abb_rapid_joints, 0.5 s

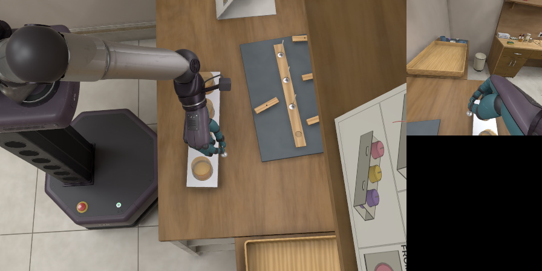R joints 37 42 39 109 90 -65 -4, 534 -187 967, 46 -15 -87, -33 -95 0, 0, tips 15 40 124, 16 54 125, 7 44 70, -10 41 63, -21 40 56. Torso joints 726. Base. Camera 557 -516 2010, -6 33 -94, 100 -5 -8
MoveAbsJ [37.2,42.3,39.1,109.5,90.1,-64.7,-4.2], vmax, fine, tool0;
g_MoveTo 0.0;
Set_thumb [15.1,40.0,123.8];
Set_index [16.3,54.0,125.5];
Set_middle [6.6,43.5,70.1];
Set_ring [-9.7,41.0,62.6];
Set_little [-21.1,39.9,56.3];
Set_torso [726.5];
Set_base [0.0,0.0,0.0];

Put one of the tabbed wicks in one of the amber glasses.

MoveAbsJ [42.9,37.6,38.7,119.6,88.3,-61.9,1.3], vmax, fine, tool0;
Set_thumb [15.0,42.3,123.2];
Set_index [16.3,51.1,124.5];
Set_middle [6.5,43.5,69.9];
Set_ring [-9.8,41.2,62.4];
Set_little [-20.7,39.8,56.1];
Set_base [-0.1,-0.2,0.0];
